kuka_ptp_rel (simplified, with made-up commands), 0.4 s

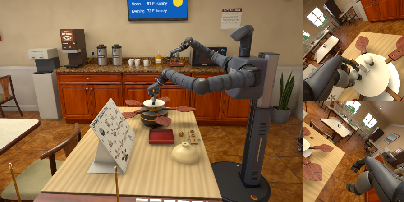R joints 113 77 -83 111 79 -77 35, 520 -370 1174, 17 0 -99, 99 0 17, 41, tips 15 19 125, 24 75 125, 6 75 125, -10 40 66, -22 39 60. L joints 83 23 -81 80 60 -65 41, 663 37 969, 0 -2 -100, -94 34 -1, 7, tips -2 -31 124, 31 -61 126, 7 -45 69, -10 -41 62, -22 -40 56. Torso joints 672. Base. Camera 574 1484 1437, 7 -95 -32, -100 -7 -1

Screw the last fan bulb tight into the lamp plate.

R: GRIP(41.2)
L: GRIP(20.7)
L: SET_thumb({thumb_x 12.5, thumb_y 10.6, thumb_z 0.1})
L: SET_index({index_x -10.7, index_y -9.6, index_z 0.2})
